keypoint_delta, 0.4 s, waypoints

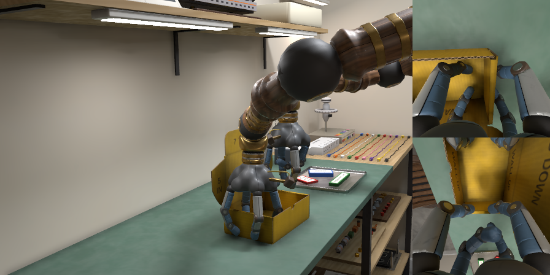R 237 361 1311, 0 100 0, -13 0 99, 49, tips 0 -34 179, 35 0 179, 0 34 179, 26 0 113. L 106 448 1146, -5 100 -6, 13 -5 -99, 60, tips 0 40 179, 41 0 179, -1 -40 179, -40 0 179. Base. Camera 472, -1 17 99, 100 3 0

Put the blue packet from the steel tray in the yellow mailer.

R501501501504499495495499503t500496500i504500500m500504500r464500546 L498496496504502500502499509t500500500i504498502m502499500r500500500 B500500500
